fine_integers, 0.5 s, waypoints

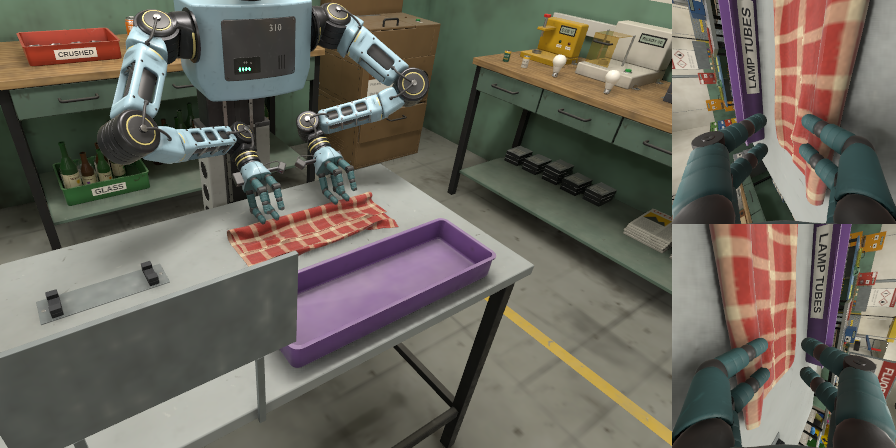R 355 -96 58, 86 0 -52, 52 0 86, 34, tips 19 -24 131, 19 26 131, -19 26 131, -19 -24 130. L 361 113 60, 86 0 -51, -51 0 -86, 35, tips 18 26 131, 19 -26 131, -19 -26 131, -19 25 131. Base. Camera 1205 -506 673, -67 48 -56, 54 84 6
35545,-9565,5848,15975,15982,8984,3378,1853,-2423,13064,1857,2575,13075,-1857,2598,13101,-1857,-2408,13046,36142,11308,5982,-15995,15905,-9049,3524,1847,2573,13057,1857,-2571,13065,-1857,-2604,13065,-1857,2530,13064,0,0,0

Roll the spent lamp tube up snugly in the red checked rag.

38100,-9572,6455,15977,16005,8986,3680,1852,-2725,13170,1857,2560,13077,-1857,2560,13124,-1857,-2686,13141,43367,11320,5862,-15990,15919,-9065,3521,1847,2573,13157,1857,-2563,13069,-1857,-2657,13046,-1857,2658,13090,1,4,0
